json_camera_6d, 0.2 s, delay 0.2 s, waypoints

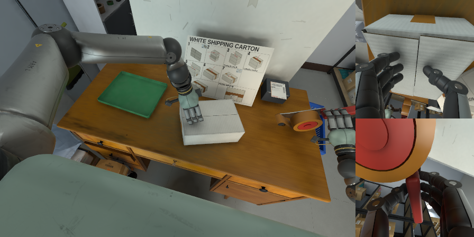R 660 -18 661, 16 -86 48, -45 -49 -75, 16, tips 0 -18 144, 23 15 146, 0 15 146, -23 16 147. L 79 -18 695, 34 60 72, -4 -76 65, 36, tips 0 24 143, 23 -35 147, 0 -29 146, -23 -29 146. Base. Head 15 57. Camera 700, 0 -54 -84
{"right": {"position": [0.660, -0.018, 0.661], "rotation": [-0.881, 0.092, 0.464, -0.445, -0.494, -0.747], "gripper": 0.016, "thumb": [0.000, -0.018, 0.144], "index": [0.023, 0.015, 0.146], "middle": [0.000, 0.015, 0.146], "ring": [-0.023, 0.016, 0.147]}, "left": {"position": [0.079, -0.018, 0.695], "rotation": [-0.941, 0.250, 0.231, -0.041, -0.757, 0.652], "gripper": 0.036, "thumb": [0.000, 0.024, 0.143], "index": [0.023, -0.035, 0.147], "middle": [0.000, -0.029, 0.146], "ring": [-0.023, -0.029, 0.146]}, "base": [0.000, 0.000, 0.000], "head": [0.268, 0.999]}

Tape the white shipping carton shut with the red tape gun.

{"right": {"position": [0.660, -0.018, 0.662], "rotation": [-0.883, 0.090, 0.461, -0.441, -0.497, -0.747], "gripper": 0.001, "thumb": [0.000, 0.012, 0.129], "index": [0.023, -0.001, 0.139], "middle": [0.000, 0.000, 0.140], "ring": [-0.023, 0.000, 0.140]}, "left": {"position": [0.088, -0.017, 0.701], "rotation": [-0.940, 0.251, 0.232, -0.042, -0.759, 0.650], "gripper": 0.042, "thumb": [0.000, 0.030, 0.145], "index": [0.023, -0.033, 0.147], "middle": [0.000, -0.028, 0.146], "ring": [-0.023, -0.029, 0.146]}, "base": [-0.002, 0.002, 0.006], "head": [0.266, 0.998]}
